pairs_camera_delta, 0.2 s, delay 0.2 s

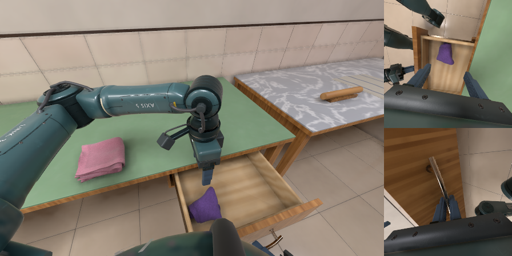R 198 366 449, -44 -9 89, 16 97 17, 9. L 25 103 402, 1 76 65, -22 -63 75, 80. Base. Camera 1274, 0 -76 -65

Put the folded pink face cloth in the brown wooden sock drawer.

R: position x=-1 y=-1 z=-1 rotation rx=+0.0 ry=-0.1 rz=+0.2 grip=-9 | L: position x=-101 y=-24 z=+15 rotation rx=+2.9 ry=+15.7 rz=+11.7 grip=-3 | base forward=+0 left=+0 turn_left=+0.0
